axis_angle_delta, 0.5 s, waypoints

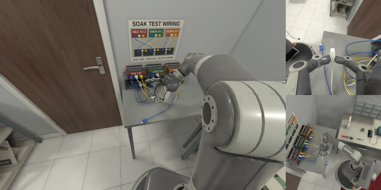R 470 255 152, -28 58 -77, 84 54 10, 10, tips 0 -20 157, 30 126 155, 0 13 160, -30 126 156. Base. Head 17 41. Camera 37 206 558, 71 20 -67, 28 -96 1

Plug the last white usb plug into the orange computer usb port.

position: 4.9 -5.4 2.6; rotation: 0.01 0.05 -1.00 16.6; gripper: 0.0; thumb: 0.0 1.9 -1.0; index: 0.0 0.0 0.0; middle: 0.0 -2.8 -2.0; ring: 0.0 0.1 -0.1
base: 0.0 0.0 0.0
